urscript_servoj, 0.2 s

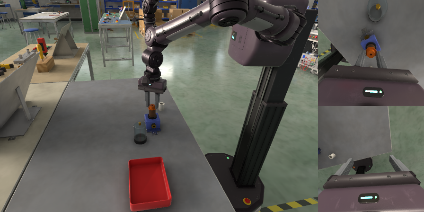R joints -56 143 55 83 -81 27 130, 553 -269 1125, 0 0 -100, 0 -100 0, 110. L joints 109 30 -128 90 -62 16 -144, 531 189 974, 0 0 -100, 93 -37 0, 31. Torso joints 804. Camera 523 923 1400, -3 -86 -51, -100 2 2
servoj([-0.9833, 2.4938, 0.9672, 1.4481, -1.4073, 0.4796, 2.2701]) # right
rq_move(0) # right
servoj([1.9013, 0.5266, -2.2299, 1.5702, -1.0819, 0.2780, -2.5058]) # left
rq_move(182) # left
set_torso([0.804])

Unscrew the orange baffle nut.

servoj([1.9026, 0.5289, -2.2304, 1.5728, -1.0828, 0.2781, -2.5070]) # left
rq_move(217) # left
